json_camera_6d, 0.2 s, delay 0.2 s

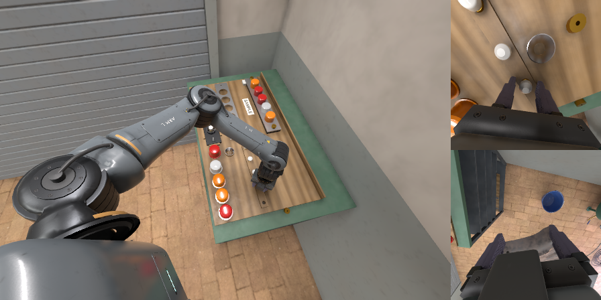R 357 473 383, 0 48 87, 57 72 -40, 94. L 161 170 802, 0 48 88, 90 39 -21, 42. Base. Head 55 61. Camera 831, 0 -48 -87
{"right": {"position": [0.357, 0.473, 0.383], "rotation": [0.824, -0.496, 0.274, 0.566, 0.721, -0.399], "gripper": 0.094}, "left": {"position": [0.161, 0.170, 0.802], "rotation": [0.442, -0.786, 0.433, 0.897, 0.387, -0.213], "gripper": 0.042}, "base": [0.000, 0.000, 0.000], "head": [0.968, 1.065]}

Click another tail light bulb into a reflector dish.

{"right": {"position": [0.357, 0.473, 0.383], "rotation": [0.824, -0.495, 0.274, 0.566, 0.721, -0.399], "gripper": 0.094}, "left": {"position": [0.161, 0.170, 0.802], "rotation": [0.441, -0.786, 0.433, 0.897, 0.386, -0.214], "gripper": 0.000}, "base": [0.000, 0.000, 0.000], "head": [0.968, 1.065]}
